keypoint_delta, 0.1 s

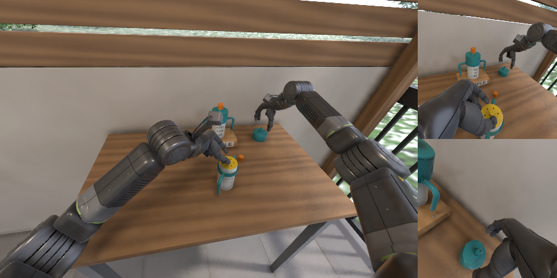R 271 399 637, 0 100 0, -30 0 95, 80, tips 15 -1 125, 23 94 125, 6 94 125, -10 40 66, -22 39 60. L 68 348 359, 67 74 1, 3 -1 -100, 16, tips 15 -25 124, 15 -71 125, 7 -43 74, -10 -40 66, -21 -39 59. Camera 486, 3 62 78, 100 -4 0

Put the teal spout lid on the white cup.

R500500500501500496499500504t499500500i500500500m500500500r500500499l500500500 L482490516505492488510493479t500500500i500502500m500500499r500500499l501500499
